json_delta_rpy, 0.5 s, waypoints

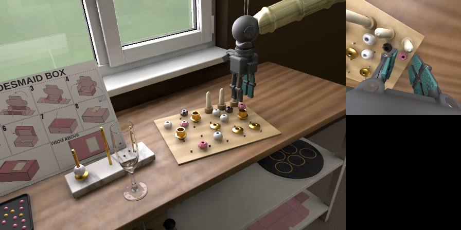R 616 -387 835, -1 0 -100, -32 -95 0, 40. Camera 207 423 1286, 59 -62 -51, -75 -65 -8

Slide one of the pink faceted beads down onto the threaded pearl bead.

{"arm": {"position": {"x": -1.3, "y": 1.1, "z": -41.9}, "rotation": {"roll": 0.0, "pitch": -0.2, "yaw": -2.1}}}
